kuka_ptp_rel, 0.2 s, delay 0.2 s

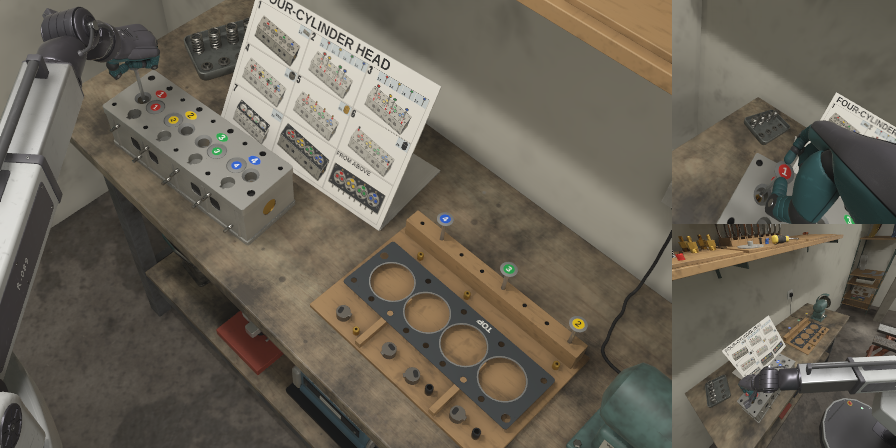R joints -56 92 160 -21 -57 50, 507 614 190, -1 19 -98, 96 26 4, 5, tips 17 29 104, 18 64 105, 7 34 77, -8 30 70, -18 31 62. Torso joints 708. Base. Camera 266 -555 1274, 29 51 -81, 87 -50 0

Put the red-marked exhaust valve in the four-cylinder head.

PTP_REL {A1 0.00, A2 -0.40, A3 0.4, A4 -0.10, A5 0.37, A6 0.17}
GRIP(2.7)
